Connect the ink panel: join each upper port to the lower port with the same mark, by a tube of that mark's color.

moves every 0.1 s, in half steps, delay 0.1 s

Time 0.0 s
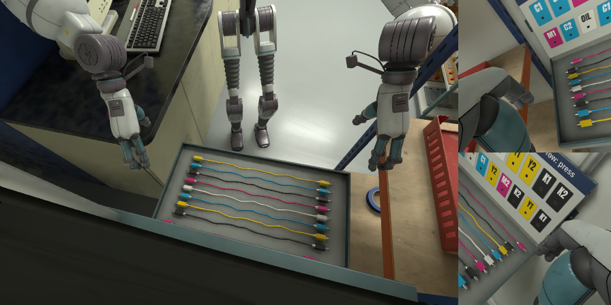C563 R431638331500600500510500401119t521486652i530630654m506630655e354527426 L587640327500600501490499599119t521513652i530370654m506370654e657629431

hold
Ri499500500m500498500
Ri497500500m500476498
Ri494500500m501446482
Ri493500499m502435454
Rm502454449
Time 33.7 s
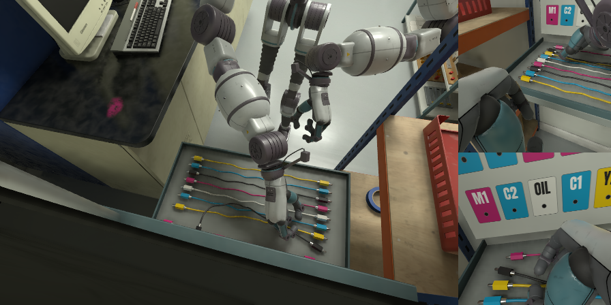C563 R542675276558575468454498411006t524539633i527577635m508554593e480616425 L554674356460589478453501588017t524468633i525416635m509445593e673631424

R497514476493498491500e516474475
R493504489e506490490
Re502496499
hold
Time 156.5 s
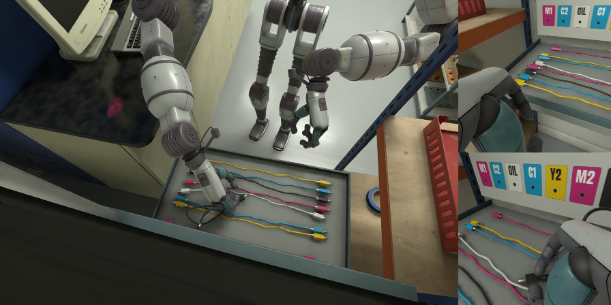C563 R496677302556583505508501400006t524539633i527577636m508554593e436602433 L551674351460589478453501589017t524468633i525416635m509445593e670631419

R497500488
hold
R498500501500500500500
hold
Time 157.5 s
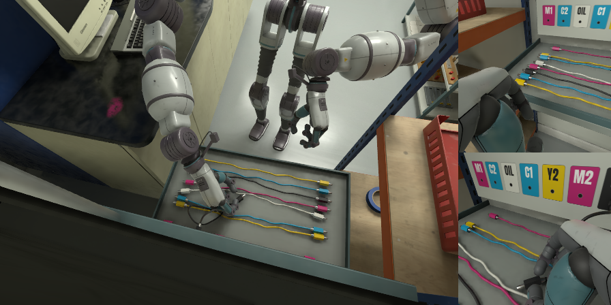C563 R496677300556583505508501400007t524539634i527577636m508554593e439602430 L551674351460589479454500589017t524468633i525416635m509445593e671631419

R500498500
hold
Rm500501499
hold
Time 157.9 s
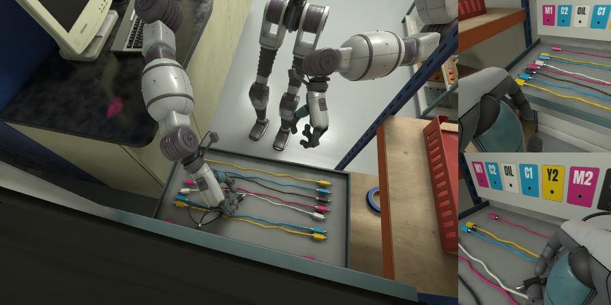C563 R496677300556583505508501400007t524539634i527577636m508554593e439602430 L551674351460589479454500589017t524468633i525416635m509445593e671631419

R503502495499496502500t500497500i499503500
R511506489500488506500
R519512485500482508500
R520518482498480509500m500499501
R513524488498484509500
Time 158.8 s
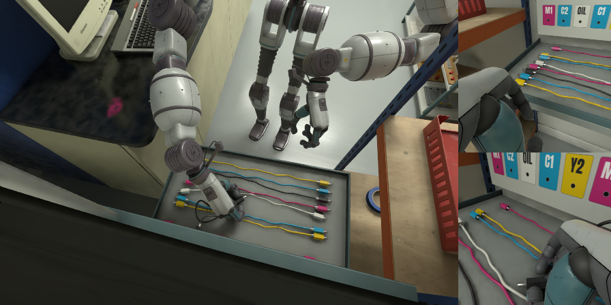C563 R499682297549587512523500403011t524536634i526580636m509554593e450603423 L551674351460589479454500589017t524468633i525416635m509445593e670631419

hold
hold
Rt499504500i500496500
Ri501495500
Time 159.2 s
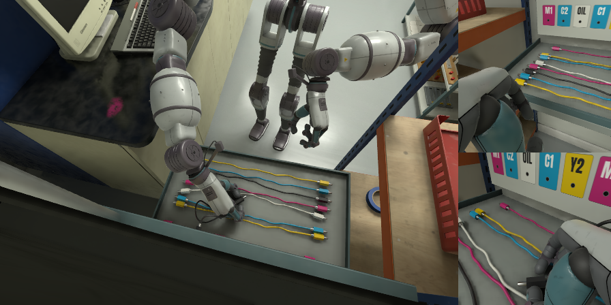C563 R499682297548587511522500403011t525536633i526580636m509554593e450603423 L551674351460589479454500589017t524468633i525416635m509445593e670631419

Ri501494500
Rt500503500i501494500
Ri501494500
Rt500499499i500499499
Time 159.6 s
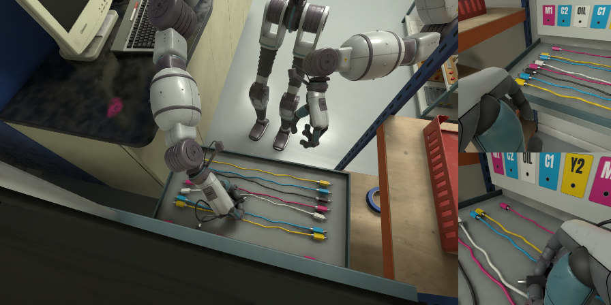C563 R499682297548587511522500403004t525539634i527574636m509554593e450603423 L551674351460589479454501589017t524468633i525416635m509445593e671631419

Rt500504498i501495497m500500499
Rt500508497i501491496m500499496
Rt501511496i502489495
Rt500510496m500500496
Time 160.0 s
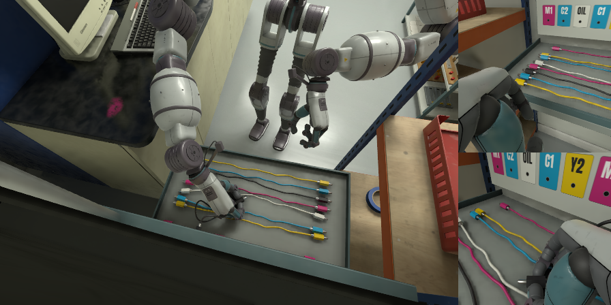C563 R499682297548587511522500403002t525540633i527571635m509554590e450603423 L551674351460589479454500589017t524468633i525416635m509445593e671631419

Rm500500496
Rt500510496m500500496
Rm500500496
Rm500500496
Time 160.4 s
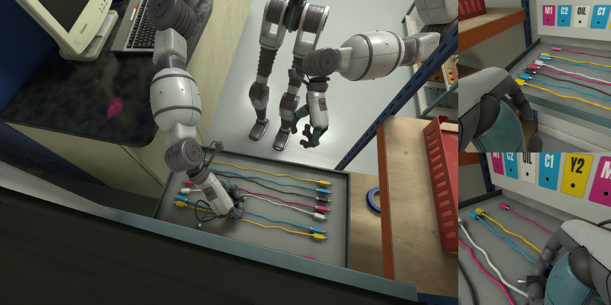C563 R499682297548587511522500403002t525540633i528571635m509554585e450603423 L551674351460589479454501589017t524468633i525416635m509445593e671631419

hold
R500500500m500501497
R500494500
R506486498
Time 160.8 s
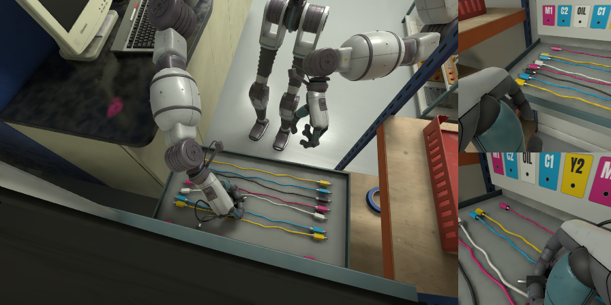C563 R499682297548587511522500403002t525540633i528571635m509554581e450603423 L551674351460589479454501589017t524468633i525416635m509445593e671631419

R515476496m500501498
R523472494
R523478494
R517488495
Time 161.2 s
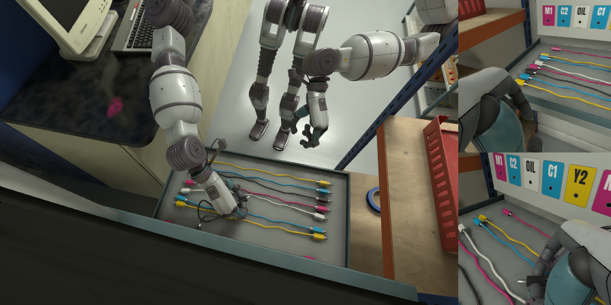C563 R502678296548587511522500402002t524540633i528571635m509556579e449602422 L551674351460589478454501589017t524468633i525416635m509445593e671631419

hold
hold
hold
hold
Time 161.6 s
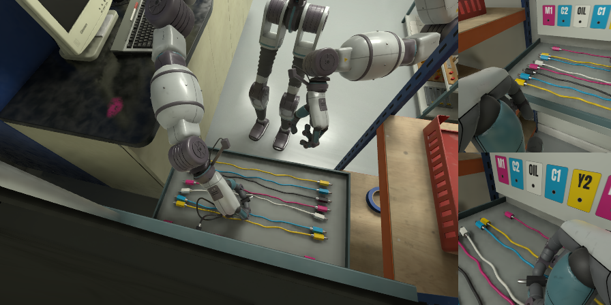C563 R504677295548587511522500403002t524540633i528571635m509556579e449601422 L551674351460589479454500589017t524468633i525416635m509445593e671631419

hold
R501502502
hold
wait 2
R515498496500506500500e495492497
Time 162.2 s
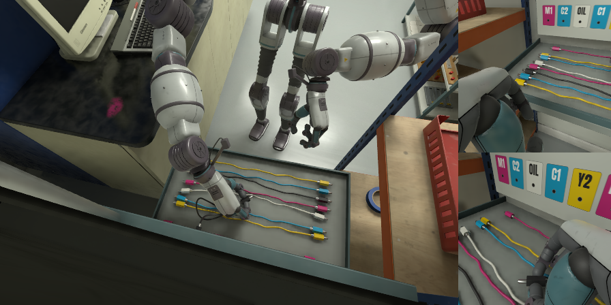C563 R504677296549587511522500403002t524540633i528571635m509556579e449601422 L551674351460589479454501589017t524468633i525416635m509445593e671631419

R535498490499514498500e495490495
R555494483499524498500e498484492
R571494478499532498500
R580492476499534498500
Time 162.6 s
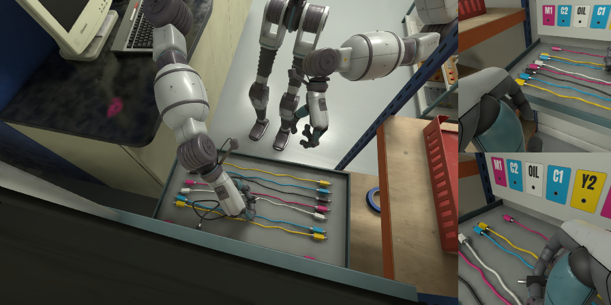C563 R510677294550586507513501401002t524540633i528571635m509556579e449599421 L551674351460589479453501589017t524468633i525416635m509445593e671631419

R582500480499534498500e524498483
R575502479498532499500e534516488
R573508480498530499500e545528490
R566508478498528499500e551530490
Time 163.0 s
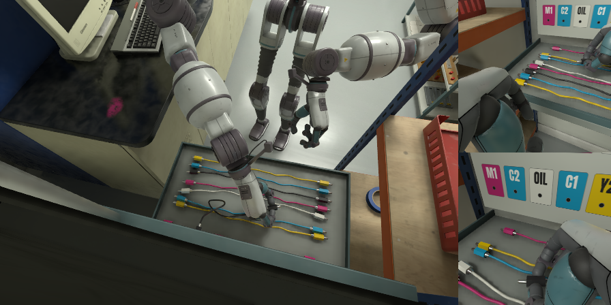C563 R526676289552585495489501401002t524540633i528571635m509556579e453598418 L551674351460589479453500589017t524468633i525416635m509445593e671631419

R564514482499526498500
R548520487500518500500
R535522490500510500500
R517522493500506500500
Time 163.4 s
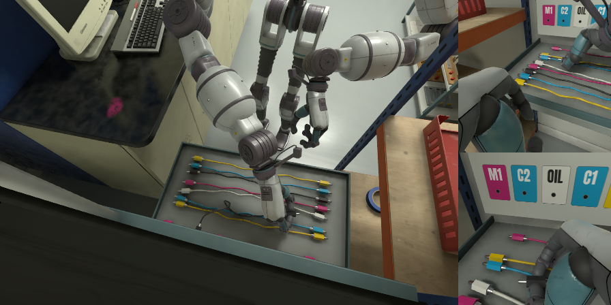C563 R539679285551585486473501404002t524540633i528571635m509556579e464604416 L551674351460589478453501589017t524468633i525416635m509445593e670631419

R508518498
R504512499
R502504499498500501500
hold
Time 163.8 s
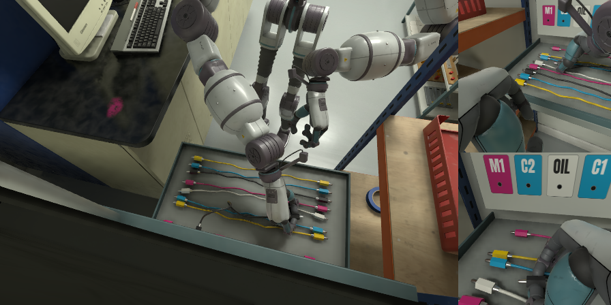C563 R542682284551585485470501404002t524540633i528571635m509556579e468607416 L551674351460589479454501589017t524468633i525416635m509445593e670631419

hold
hold
hold
R500500500t501510496
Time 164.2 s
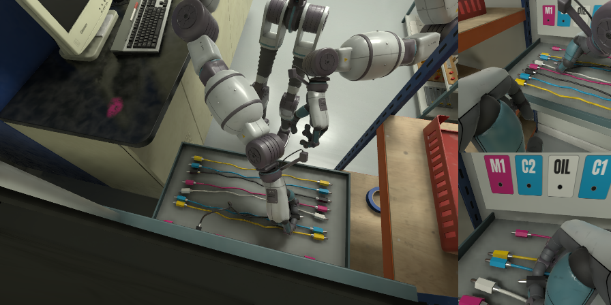C563 R542682284551585485470500404002t524540633i528571635m509556579e468607416 L551674351460589479454500589017t524468633i525416635m509445593e671631419

Rt501508497i501494497m500500503
Rt500501499i499502499m500498508
Rt500497500i499508500m500500510
Rt499496500i498509500m500500508
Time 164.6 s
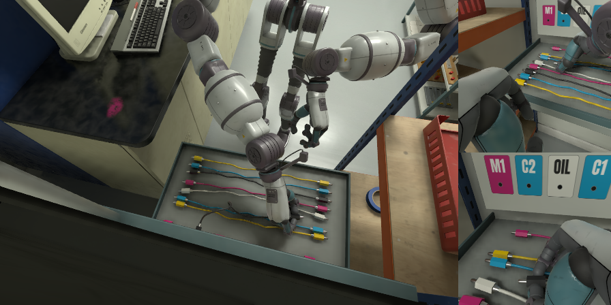C563 R542682284551585485470500404003t524540633i527573635m509554584e468607416 L551674351460589479454500589017t524468633i525416635m509445593e671631419

Rt500495500i499508500m500500507
Rt500498500i499505500
R500500500t500501500i500501500
R498498501499498498500t500504500i500496500
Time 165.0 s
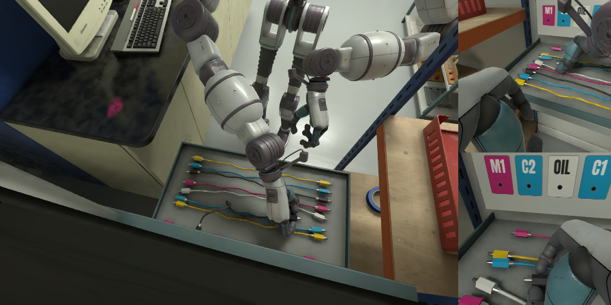C563 R542682284551585485470500404011t524536633i526582635m509554592e468607416 L551674351460589479454501589017t524468633i525416635m509445593e671631419

R494494500499496496500
R487496499500490494500i501496500
R482498501500484492500i500499500m500500499
R477502500499482488500t500497500m500501500
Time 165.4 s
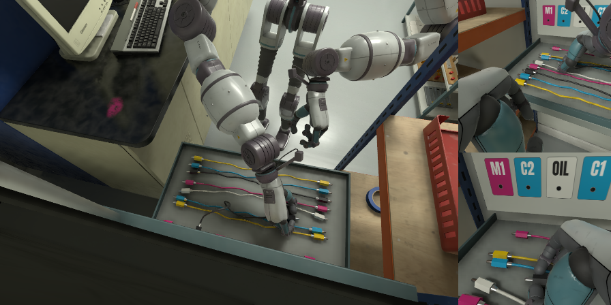C563 R540681284554583487475501403006t524540633i526577635m509554593e467606416 L551674351460589478454501589017t524468633i525416635m509445593e671631419

R475506501499484488500t500500501i500499500
R481506499497488490500t500501499i500497499m500500499
R492508500t500506498i501494498m500500496e502500499
R498508501t501509496i502491496
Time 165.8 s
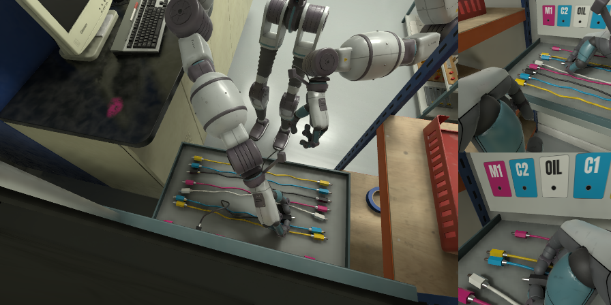C563 R536682284561579491485500401005t524540633i527576634m509555592e464603415 L551674351460589479454501589017t524468633i525416635m509445593e671631419

Rt500500501i500502501m500500502
Ri499504502
Rt500498502m500500504
Rt499498501i499503502m500500504
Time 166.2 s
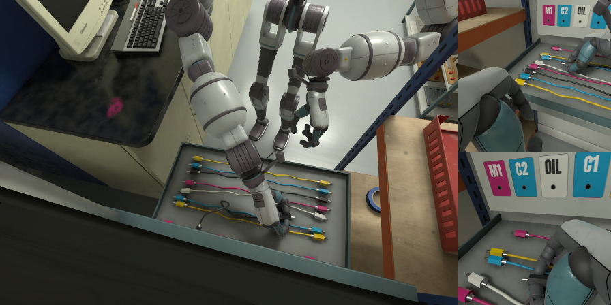C563 R536682284561579491486500401003t524541633i527576635m509554591e465603415 L551674351460589478454501589017t524468633i525416635m509445593e671631419

hold
Rm499500503
Rt500500499
hold
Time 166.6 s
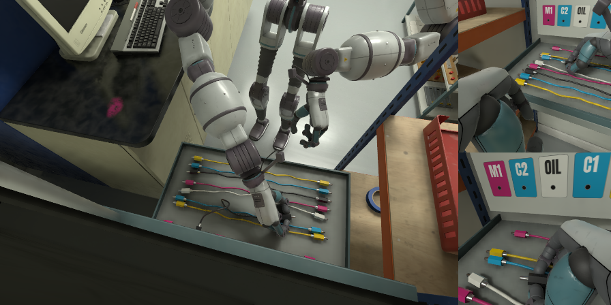C563 R536682284561579491485500401005t524540634i527576635m508554594e465603415 L551674351460589479454501589017t524468633i525416635m509445593e671631419

Rm500501501
hold
hold
Rm500501500
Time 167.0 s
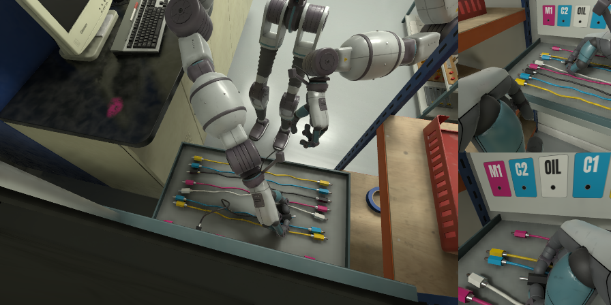C563 R536682284561579491485500401005t524540633i527576635m508554594e465603415 L551674351460589479454501589017t524468633i525416635m509445593e671631419

hold
hold
Ri499503502
Rm501500500
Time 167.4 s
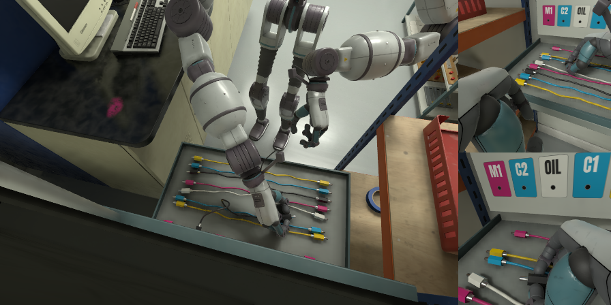C563 R536682284561579491485500401005t524540633i527576635m508555594e465603415 L551674351460589478454501589017t524468633i525416635m509445593e671631419

hold
hold
hold
hold
Rm499500500
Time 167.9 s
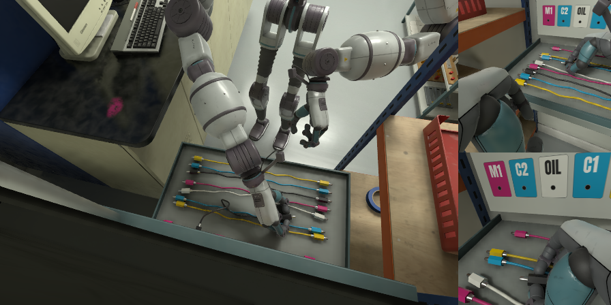C563 R536682284561579491485500401005t524540633i526576635m509555593e465603415 L551674351460589478454501589017t524468633i525416635m509445593e671631419

hold
hold
Rm500499500
R500504500t500497501i498507502
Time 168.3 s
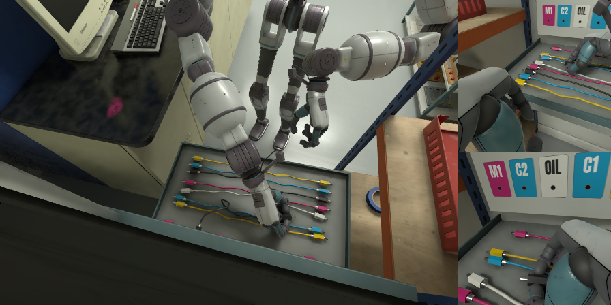C563 R536682284561579491485500401005t524540633i526576635m508555593e465603415 L551674351460589478454501589017t524468633i525416635m509445593e671631419

R500502500t500495500i498509501
R500500500t500496500i498509501
Ri498507501
hold
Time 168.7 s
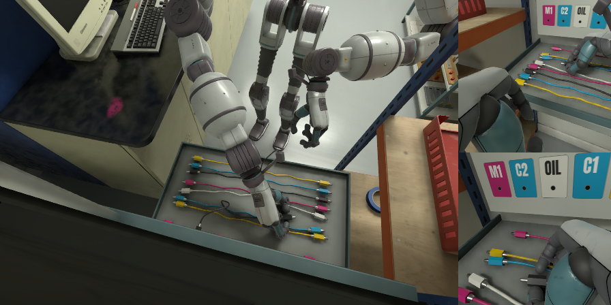C563 R536682284561579491486500401013t524536633i525584636m508554593e464603415 L551674351460589479454501589017t524468633i525416635m509445593e671631419

Ri499502500m500501500
Ri499500500
Ri499499500
Ri500498500
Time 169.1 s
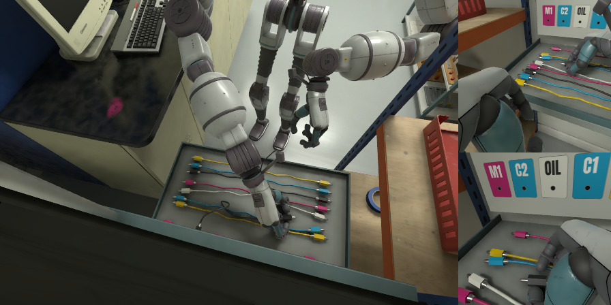C563 R536682284561579491485500401014t524535633i525585636m508554593e464603415 L551674351460589478454501589017t524468633i525416635m509445593e671631419

R502498501i500498499
R501490502i500497499
R494482502
R483480505501498502500i500498500
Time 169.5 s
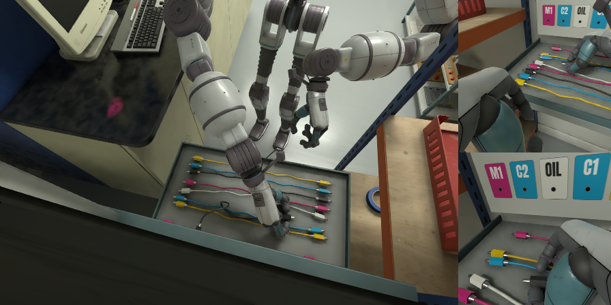C563 R536681284561579491485500401013t524535633i526583635m508555593e464602415 L551674351460589479454500589017t524468633i525416635m509445593e671631419

R475484509501496504500
R474488509501496504500
R477494508501498504500
R489498505
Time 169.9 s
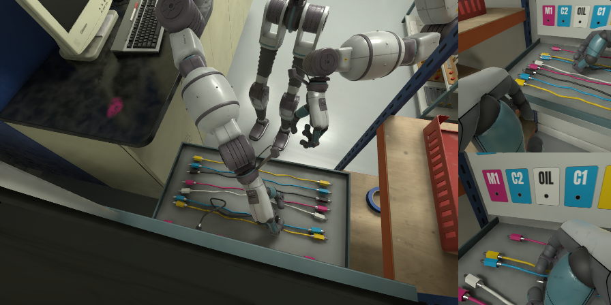C563 R531677286559580493487500401012t524535633i526582635m508555593e459600416 L551674351460589478454501589017t524468633i525416635m509445593e671631419

hold
hold
R492502500500502500500i500499500
R480502501501506502500t501503500i501495500e486490502
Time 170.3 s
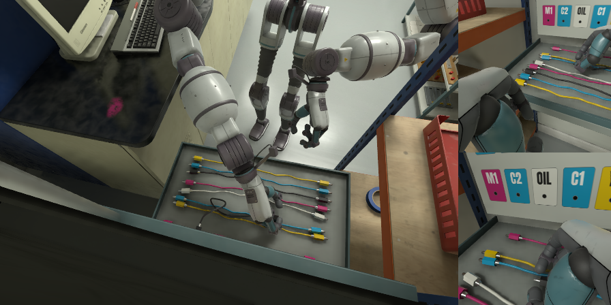C563 R530677286558581493487501401012t524535633i526581635m508555593e457600416 L551674351460589479454500589017t524468633i525416635m509445593e671631419

R468502503501510504500
R461500502499512504500t500504500i500496500
R466504503501512504500i500498500
R474502503501510502500
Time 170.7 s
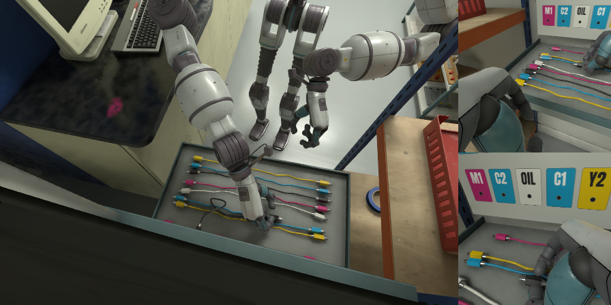C563 R523678287556582489480500402006t524539633i526576636m508555593e453598418 L551674351460589479454500589017t524468633i525416635m509445593e671631419

R488500501t500498500i500499500
R496502501t501501499i501496498m500500498
Rt500501500i500500499m500499500
Ri500501500m500500501
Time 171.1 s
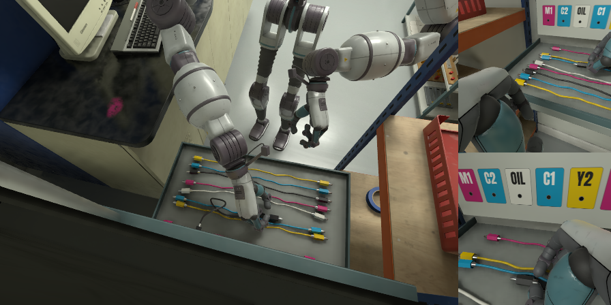C563 R521678287555583487477500403004t524540633i527574634m508555592e451599419 L551674351460589479454501589017t524468633i525416635m509445593e671631419

R500502500m500500501
R501506498500504500500
R503514495499510498500
R505522496499510498500
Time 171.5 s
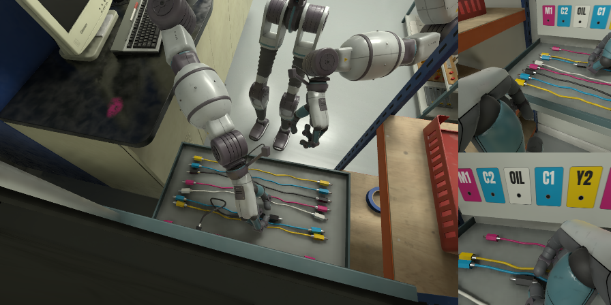C563 R521679286555582486475500403004t524540633i527576635m508554593e452600419 L551674351460589478454501589017t524468633i525416635m509445593e671631419

R503526497499508498500e515516502
R501520498
R500516500
R501512502
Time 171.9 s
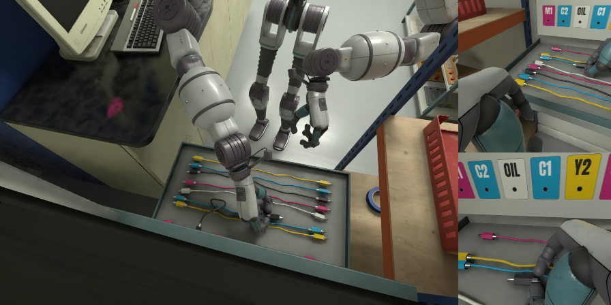C563 R522682285555582483471500404004t524540633i527575634m508554593e455603420 L551674351460589478454501589017t524468633i525416635m509445593e670631419

R501512502i499501502
hold
Ri499502502
R501510502
R501504502i499502503
R501498502i499503503
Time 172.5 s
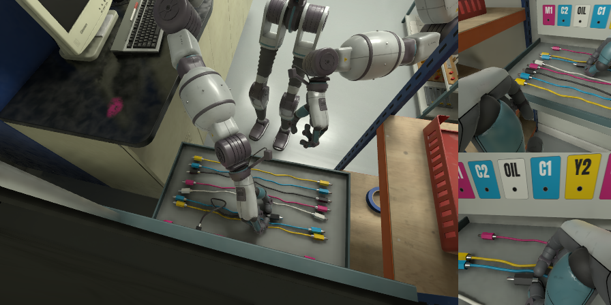C563 R522682285555582483471500404004t524540633i527575634m508554593e455603420 L551674352460589479454500589017t524468633i525416635m509445593e671631419

R501498504
R502500506i499502502
R504502505
R504506505
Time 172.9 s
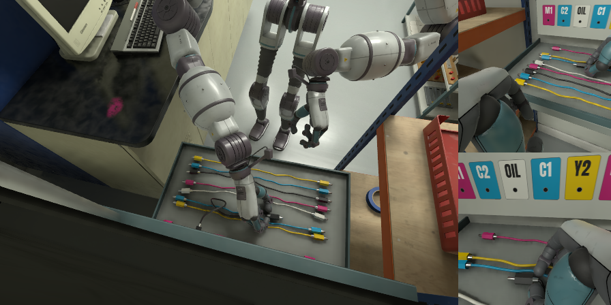C563 R522682286555582483471500404005t524540633i526577636m508554593e454603420 L551674351460589479454500589017t524468633i525416635m509445593e671631419

R504512505
R503516503
Ri500499499
Ri500499500
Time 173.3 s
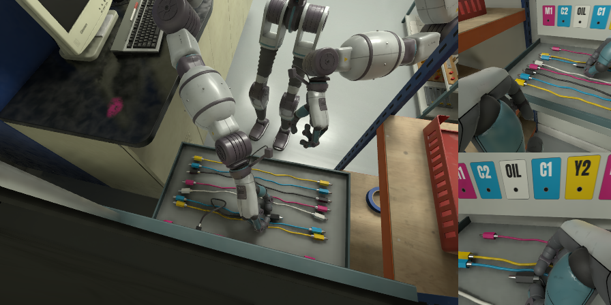C563 R522682286555582483471500404005t524540633i526577636m508554593e454604421 L551674351460589478454501589017t524468633i525416635m509445593e671631419

hold
Ri500499501
Rt500501500i499500500
R501512502t500504500
R500510500t500504500i500500501
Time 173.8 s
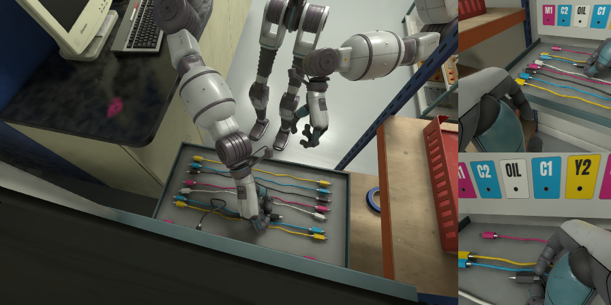C563 R522682286555582483471500404005t524541633i527577635m508554593e454604421 L551674352460589479454501589017t524468633i525416635m509445593e671631419

Rt500504500i500501501
Rt500503500
Rt500503500
Rt500503500
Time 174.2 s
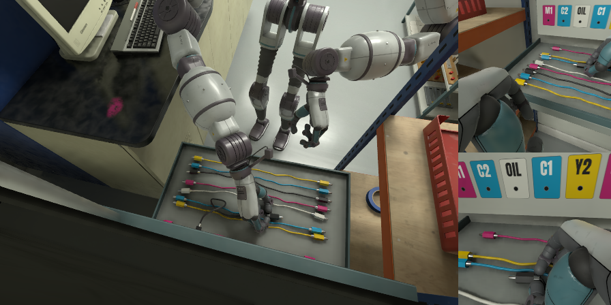C563 R522682286555582483471500404000t524545633i527577634m508554593e454604421 L551674351460589478454501589017t524468633i525416635m509445593e671631419

hold
Rt499503500
Rt500501499i500498500
Rt500502498m500500498
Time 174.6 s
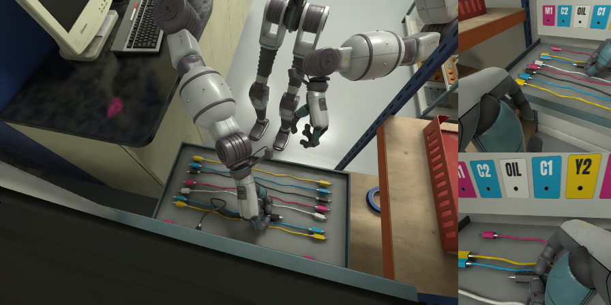C563 R522682286555582483471500404000t524548633i527577634m508554593e454604421 L551674351460589478454501589017t524468633i525416635m509445593e671631419

Ri500497500m500500497
Rm500500497
Rt500503499i500497500m500500498
Ri500496499m500500498
